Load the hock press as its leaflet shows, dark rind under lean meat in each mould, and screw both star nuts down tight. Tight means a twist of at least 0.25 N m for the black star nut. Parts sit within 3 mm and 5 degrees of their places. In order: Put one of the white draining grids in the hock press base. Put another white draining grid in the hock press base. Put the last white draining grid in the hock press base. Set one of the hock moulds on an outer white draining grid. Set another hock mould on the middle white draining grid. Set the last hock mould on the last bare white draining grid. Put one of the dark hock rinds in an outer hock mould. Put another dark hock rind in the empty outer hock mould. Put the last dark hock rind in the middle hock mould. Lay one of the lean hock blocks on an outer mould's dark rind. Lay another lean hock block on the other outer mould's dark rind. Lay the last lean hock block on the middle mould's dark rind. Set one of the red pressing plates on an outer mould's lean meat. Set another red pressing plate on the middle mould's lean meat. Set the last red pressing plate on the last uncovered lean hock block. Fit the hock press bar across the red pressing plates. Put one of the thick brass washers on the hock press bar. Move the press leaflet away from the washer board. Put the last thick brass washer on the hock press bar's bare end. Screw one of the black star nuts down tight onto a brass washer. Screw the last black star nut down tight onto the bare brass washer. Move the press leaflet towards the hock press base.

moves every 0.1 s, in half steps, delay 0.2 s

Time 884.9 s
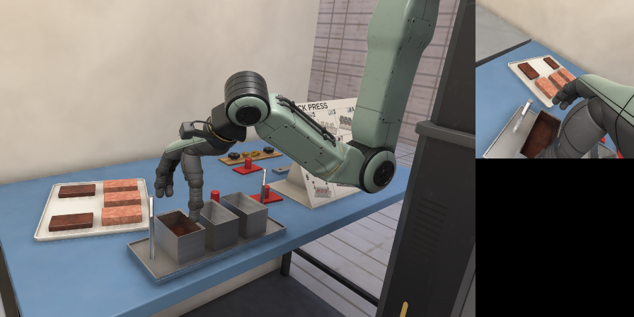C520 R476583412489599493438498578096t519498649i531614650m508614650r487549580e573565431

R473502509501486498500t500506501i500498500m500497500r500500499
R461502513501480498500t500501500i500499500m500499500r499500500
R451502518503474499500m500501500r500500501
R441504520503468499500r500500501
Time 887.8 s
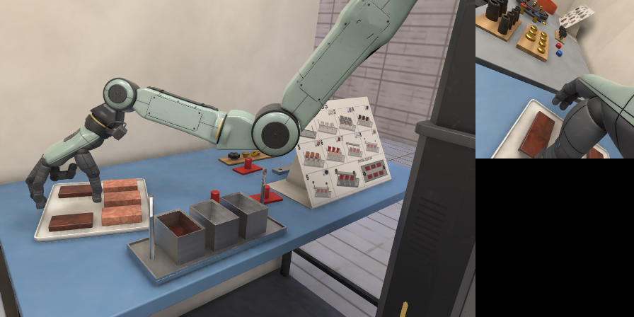C520 R411596433498600500405498469095t519499649i531613650m508613650r487548580e524550438

hold
hold
R501520503
R501542503
R501548503
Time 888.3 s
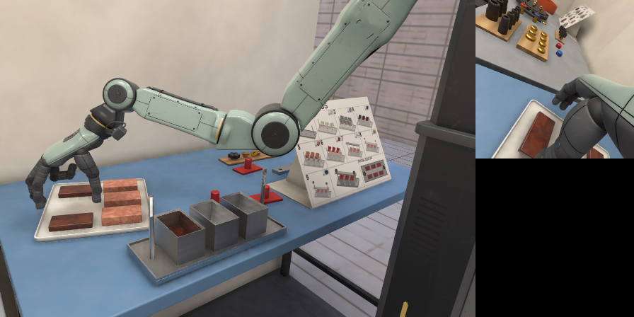C520 R411598433498600500405499469095t519499649i531613650m508613650r487548580e524550438

R502542501500500500500
R502534501
R503524499
R500512500
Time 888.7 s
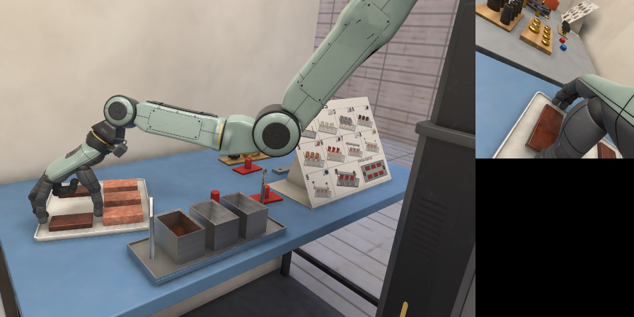C520 R411607433499600500405499468094t519499649i531613650m508613650r487548580e524551438

hold
hold
hold
Rt500503500i500497500m500496500
Rt500504500i500496500m500495500
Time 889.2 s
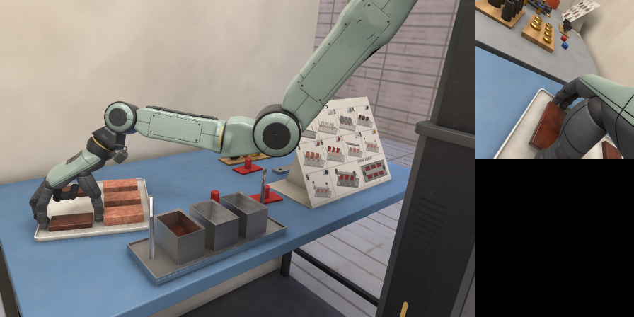C520 R411609433499600500405499469094t519500649i531613650m508613650r487548580e524551438

Rt500504500i500496500m500495500
Rt500499500i500495500m500499500
Rt500503500i500499500m500499500r500500499
Rt500510501i500497501m500496500r500500497
Rt501517501i500495501m500493500r500500496
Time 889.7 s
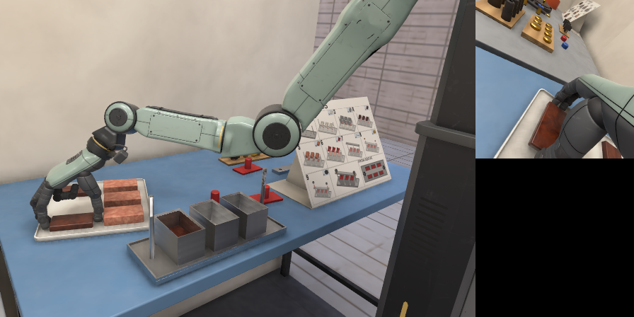C520 R411609433499600500405499469089t519501649i531609650m508610650r487548580e524551438

Ri500493501m500492500r500500496
Rr500500496
Ri499492500r500500497
Rr500500497
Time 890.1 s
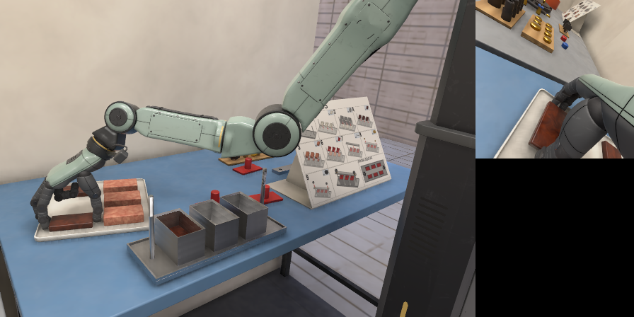C520 R411609433499600500405499469086t520504649i531609650m508609650r487548576e524551438

R500496500r500501497
R500486500
R500470500t500515500i500493500r500501497
R502452501
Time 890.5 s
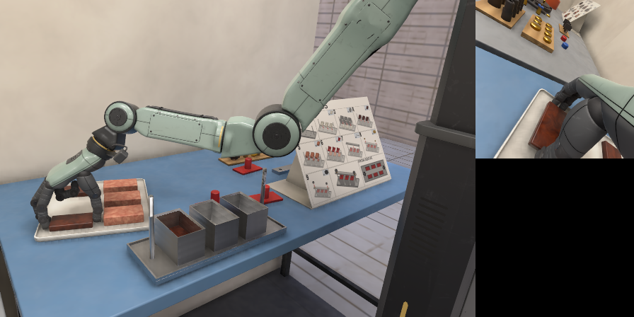C520 R411608433499600500405499469086t520504649i530609650m508609650r487549571e524551438

R500436500r500501497
R500432500
R500436500
R500454500r500502499
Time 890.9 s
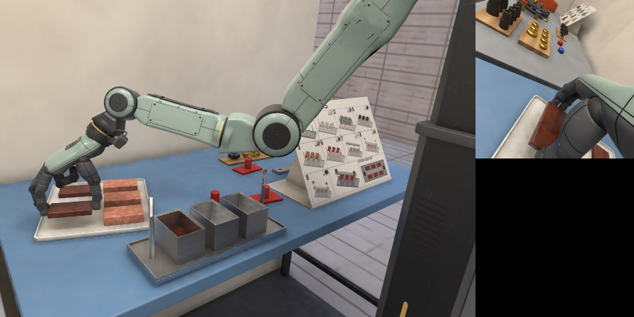C520 R411597433498600500405498469086t520504649i531609650m508609650r486550568e524551438

R500478500
hold
hold
hold
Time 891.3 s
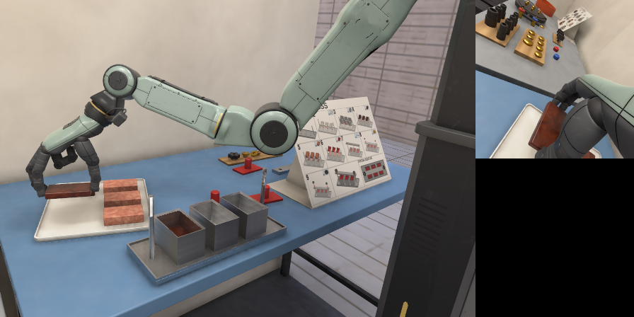C520 R411589433499600500405499469086t519504649i531609650m508609650r486552567e523550438

B497500502
B488500505
B476500509
R502496494500500500500 B465500512
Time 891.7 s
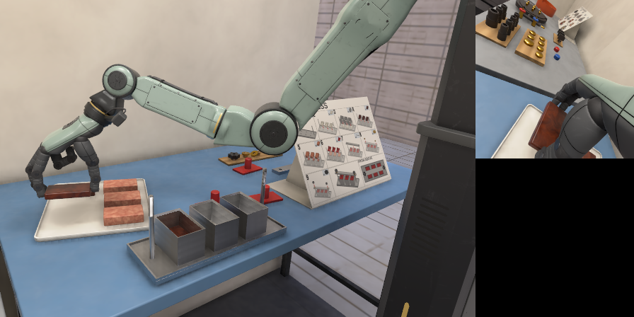C520 R412589431499600499405499468086t519504649i531609650m508609650r486552567e524550436

B456499516
B450499519
B447499519
B447499519
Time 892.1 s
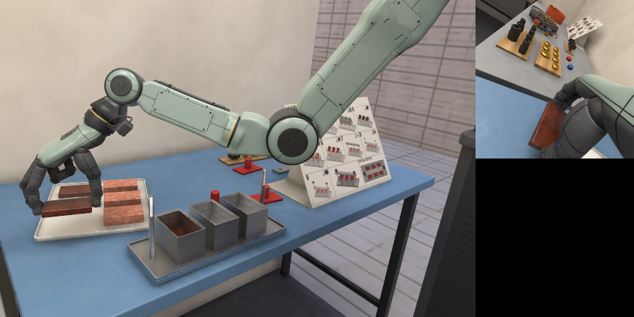C520 R423589407499600499407499463086t519504649i531609650m508609650r486552567e533550418

B450499518
R502500501 B456499515
B465500512
B476500508
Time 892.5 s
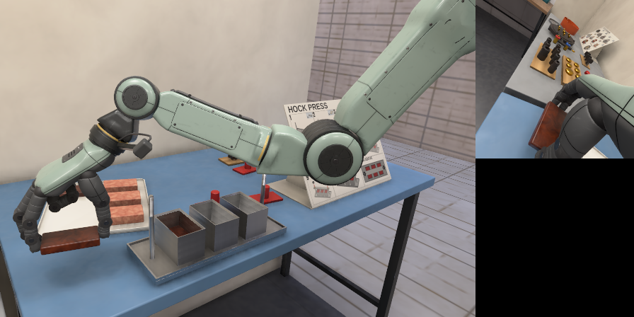C520 R437589379499600500409499458086t519504649i531609650m508609650r486552567e547550397

B488500505
hold
hold
hold
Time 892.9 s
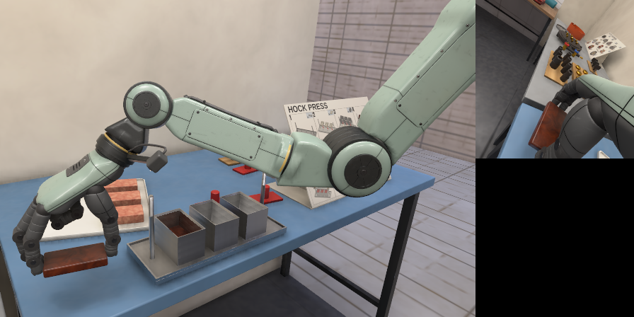C520 R441589372499600500410499457086t519504649i531609650m509609650r486552567e551550391

hold
hold
hold
hold
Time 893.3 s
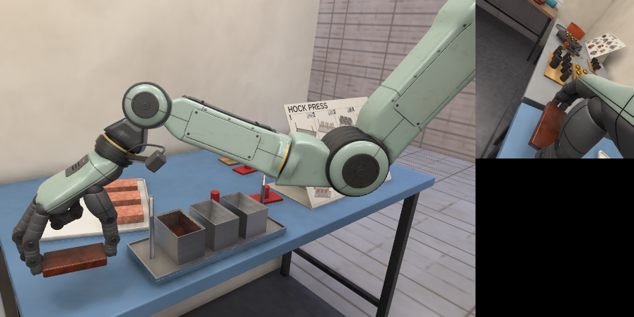C520 R441589372499600499410499457086t519504649i531609650m509609650r486552567e551550391

R499480502
R501456503
R505434507500504500500
R509422516500508500500
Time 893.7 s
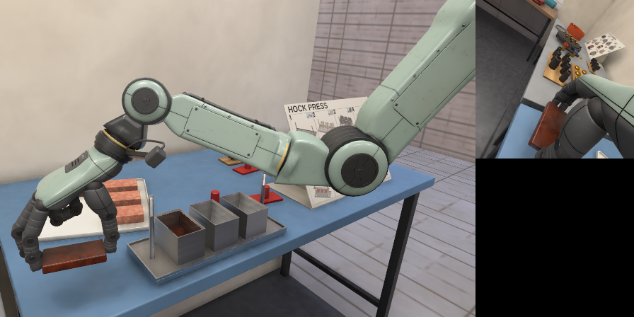C520 R441584372499600499410499457086t519504649i531609650m509609650r486552567e550549392

R516416533500514500500
R525418552501522498500t502515500
R535442571501530498500
R543472582499534497500
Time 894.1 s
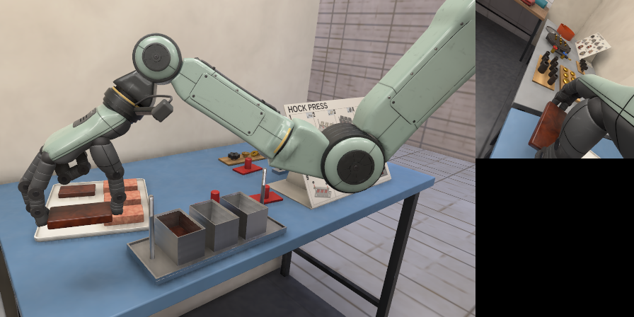C520 R444567380498600500405498467086t520504649i531609650m509609650r486552567e549549393

R548498584499536497500
R551510584501538498500
R554518581501538498500
R557520576501538498500
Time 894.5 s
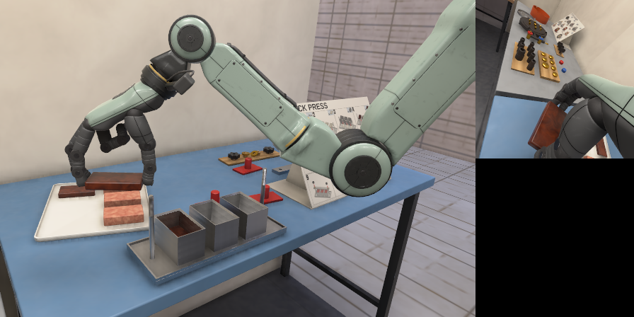C520 R455564398498600499400498495086t521504649i531609650m509609650r486552567e558554397

R561520573501538498500t499515500
R564520568501538498500
R568520563503540499500
R574520562503540499500
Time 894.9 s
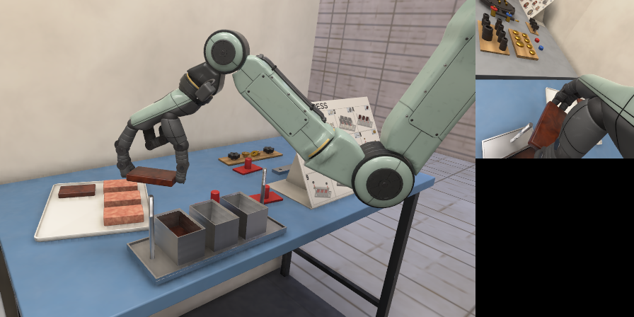C520 R468568414498600499403499523086t520504649i531609650m509609650r486552567e570559399

R577520555501538498500
R581520552502538496500
R583522548502538496500
R587524546501538498500
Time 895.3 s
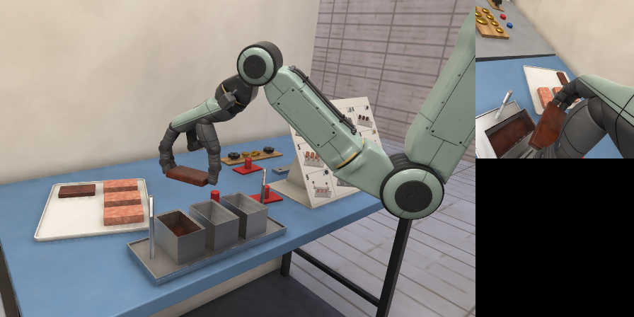C520 R485573426498600500414499551086t520504649i531609650m509609650r486552567e584563398

R584530542501536498500
R580536538501534498500
R565542527501526498500
R546546520501518498500
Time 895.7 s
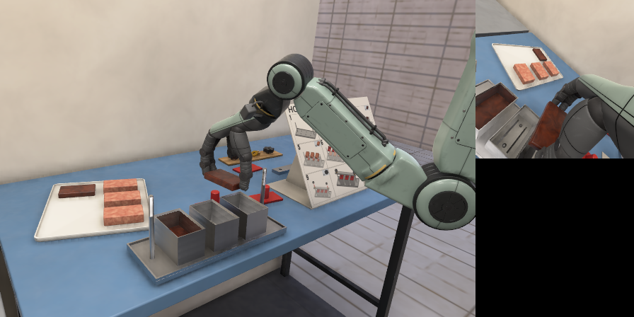C520 R503579436499600500431499572086t520504649i531609650m509609650r486552567e599565394

R524544510501510498500
R507536504501504498500
R502520501
hold
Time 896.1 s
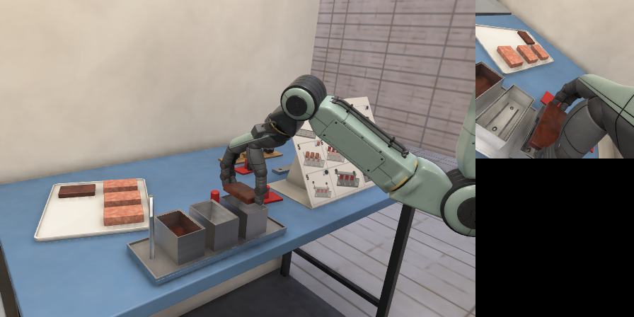C520 R509588438499600500438499578086t520504649i531609650m509609650r486552567e606565392

hold
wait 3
R499498502
hold
hold
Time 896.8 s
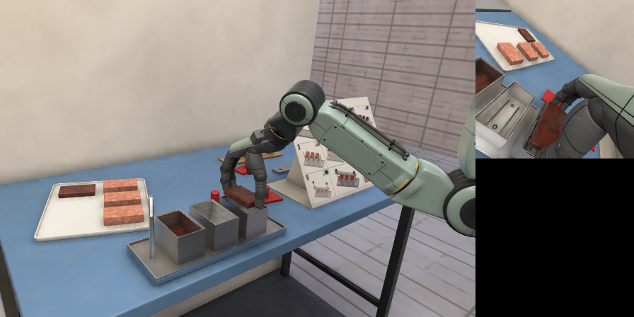C520 R509589438500600501438499578086t520504649i531609650m509609650r486552567e607565392

hold
R502504496502500501500
R503508495
R502510496502500501500
R501510498
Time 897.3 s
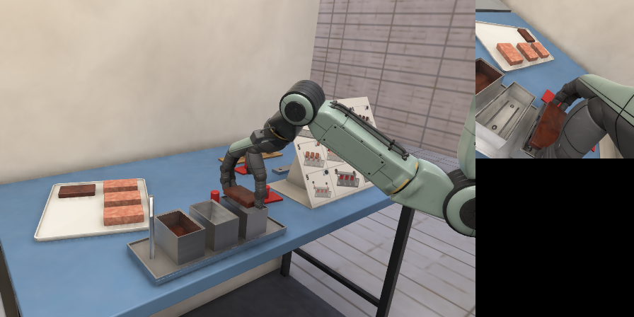C520 R509589438499600501438499578086t520504649i531609650m509609650r486552567e608565391

hold
hold
hold
Rt501507501i499496501m500496500
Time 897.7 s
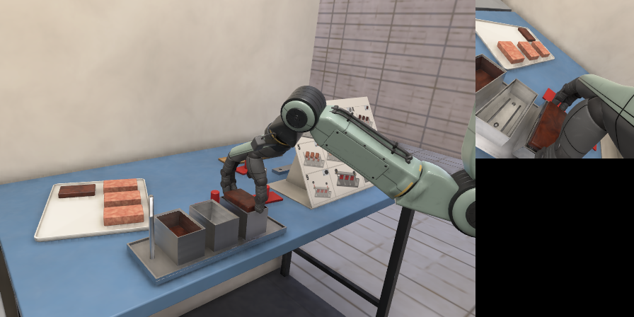C520 R510591438499600502438498578086t520504649i531609650m509609650r486552567e609565391

Rt500499500i500499500m500499500
Ri500501500m500501500
hold
Rt500501500i500502500m500502500
Rt500499500
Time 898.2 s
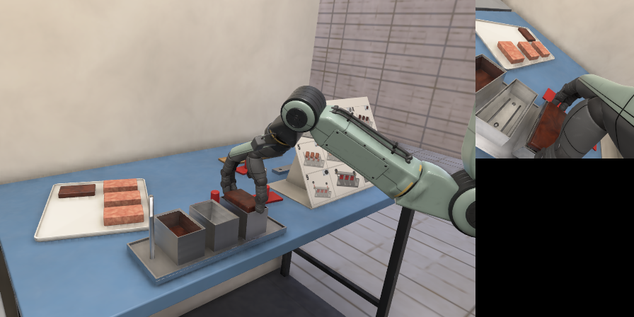C520 R509591438499600502438498578089t520501649i531610650m509610650r486552567e609565391

Rt500497500i500504500m500504500
hold
Rt500498500r500498505
Rr500498506
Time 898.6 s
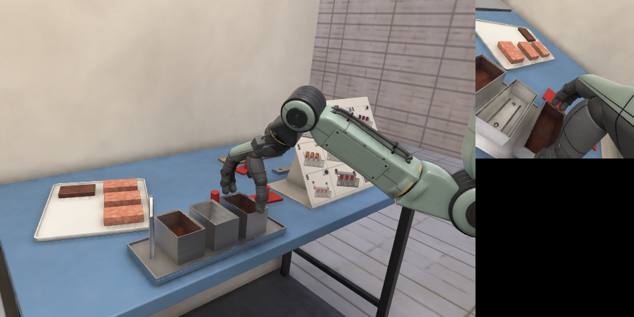C520 R510591438499600502438498578094t520500649i531613650m509613650r486552567e609565391

R500492500r500499506
R500476500r500499507
R491466513500502500500r500499506
R477468535500506500500r500498505
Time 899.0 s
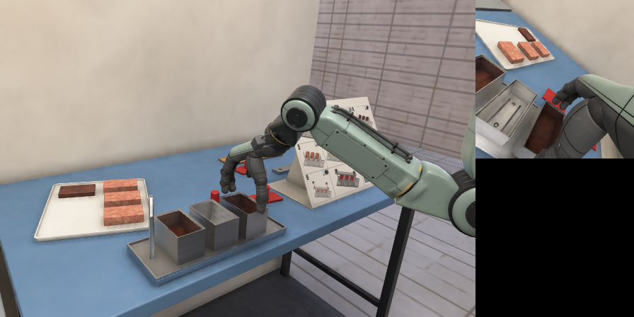C520 R510589438499600502438498578096t520498649i531614650m509614650r487550573e608565391

R465478558500512500500
R458486575500516500500
R461490586500516500500
R471490593500518500500
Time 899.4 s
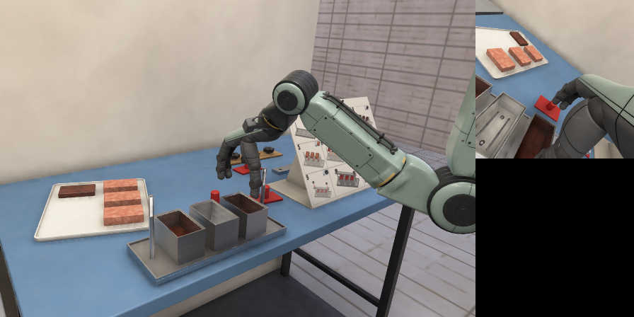C520 R504583447499600502443498582097t520498649i531614650m509614650r487548579e595565397

R490492596502520501500
R509494598503520499500
R527496594503518499500
R540496587502516501500
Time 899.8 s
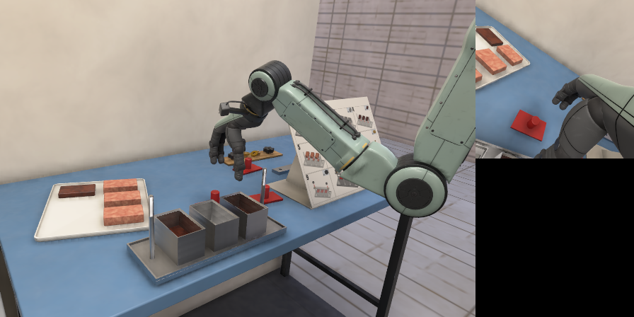C520 R499582468500600501455499589097t520498649i531614650m509614650r487548579e584562405

R544496575502514501500
R539496559502512501500
R526498536503508499500
R510500515503504499500
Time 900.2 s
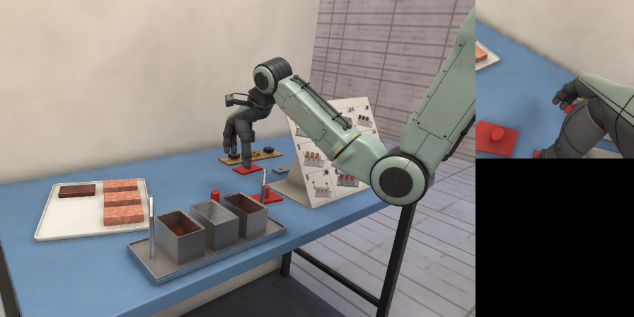C520 R508581486499600501466499594097t520498649i531614650m509614650r487548579e583561410

hold
hold
hold
R502500501 B504500506
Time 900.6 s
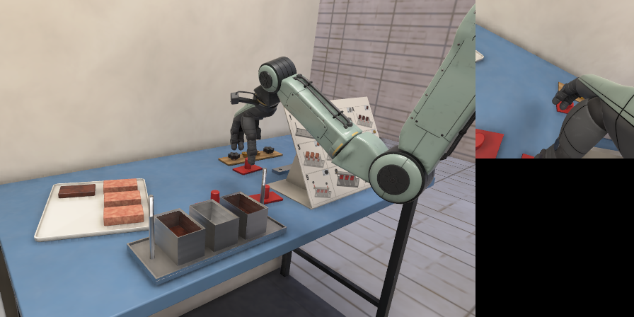C520 R510581489500600502468498595097t520498649i531614650m509614650r487548579e583561411

B510500516
B517500528
R496504500 B524501538
B530501547
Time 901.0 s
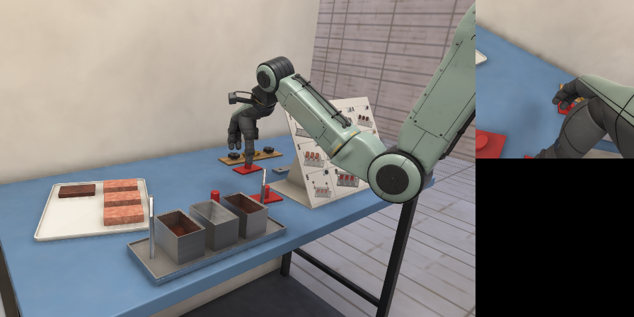C520 R505580488499600502465498594097t520498649i531614650m509614650r487548579e579561412

R496502500 B534502552
B537502557
B538502559
R498500499 B538502559
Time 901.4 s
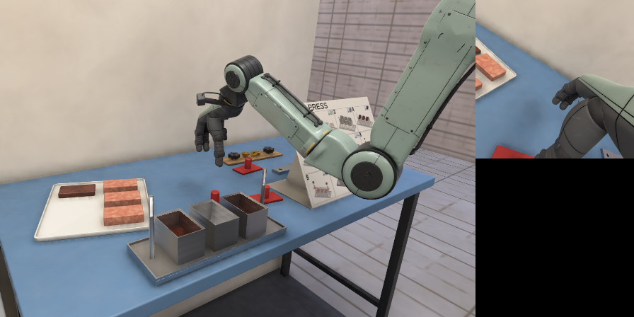C520 R479581479499600502451498587097t520498649i531614650m509614650r487548579e563561415

B536502557
B533502552
B529501545
R503498500 B523501536
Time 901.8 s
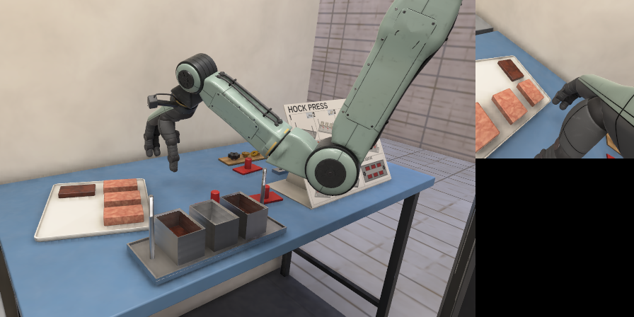C520 R451581463499600502437498577097t520498649i531614650m509614650r487548579e546561416

B517501526
B510500515
R504498502
hold
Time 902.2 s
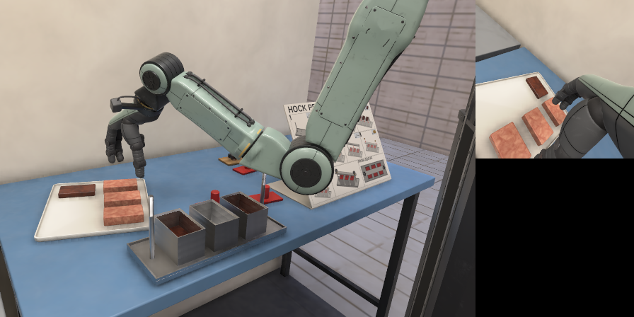C520 R436581453499600502429498571097t520498649i531614650m509614650r487548579e537561416

hold
hold
hold
R486506508500504500500t500503500i500497500m500498500
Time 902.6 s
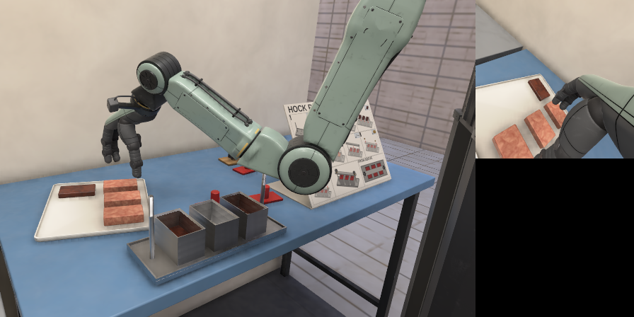C520 R436581453499600502429498570097t520498649i531614650m509614650r487548579e537561416

R472510515500510500500t500506500i500494500m500494500
R459516522500516500500t500509500i500491500m500491500
R446520528500518500500t500510500i500490500m500489500
R434524535500522500500t500511500i500490500m500489500
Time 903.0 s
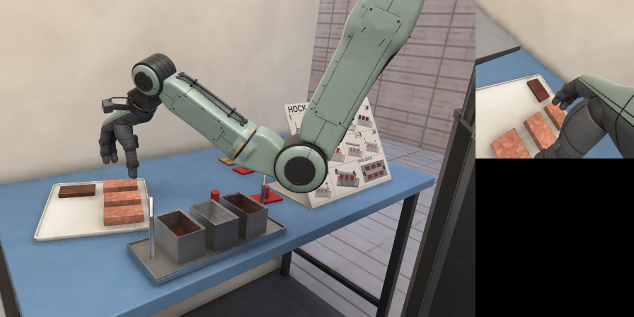C520 R432582455499600502433498574088t520503649i531610650m509610650r487548579e532560417

R426528537501526502500t500507500i500496500m500497499r500500499
R426528537501526502500t500499500m500499500r500500501
R429526538500524503500t500499500i500498500m500498500
R434524535500522503500t500503500m500498500r500500501
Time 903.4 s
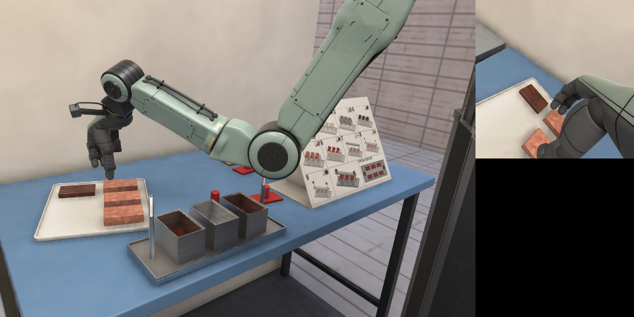C520 R417589463500600501447499585067t520514649i531600650m509600650r487548579e516552420

R441522532501522502500t501517499i499492500m499493499r500501497
R448518527501518502500t500501500i500499500m500499500r500500499
R455514522501514502500t499497500
R468510517501512502500t499493500r500500502
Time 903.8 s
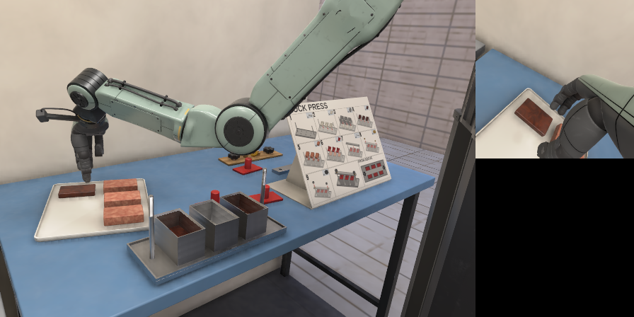C520 R403594470500600501462499593055t520521649i530595650m508596649r487549578e501541424

R486504508r500500501
hold
R500500500
R500500500
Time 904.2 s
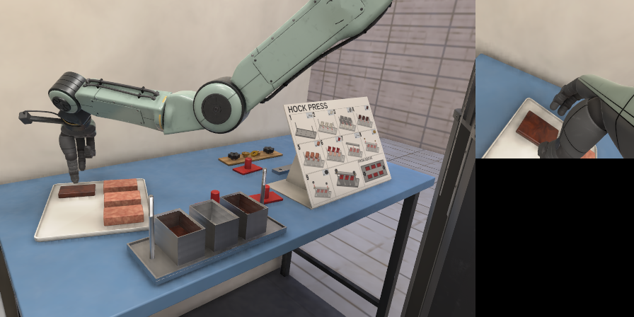C520 R398596473500600501468499595063t519515649i531597650m508597650r487548580e495536425

R500508500
R498528501501502502500
R498544501
R498544501
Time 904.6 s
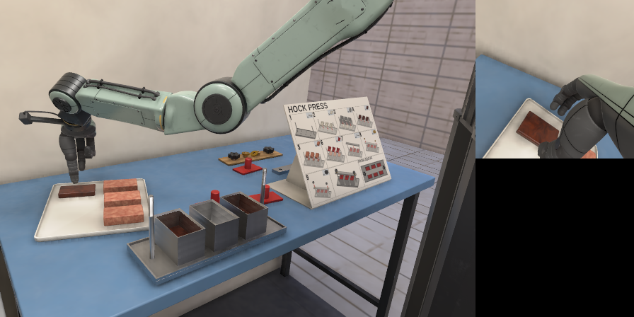C520 R398598473499600501469499595063t519515649i531597650m508597650r487548580e495536425

R500540500
R500532500
R500520500
R500508500
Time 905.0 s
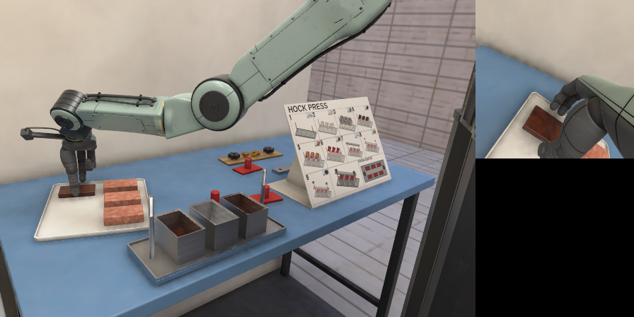C520 R397607473499600502469498595063t519515649i531597650m508597650r487548580e494535425

hold
hold
Rt500503500i500497500m500497500
Rt500506500i500495500m500495500
Ri500495500m500495500
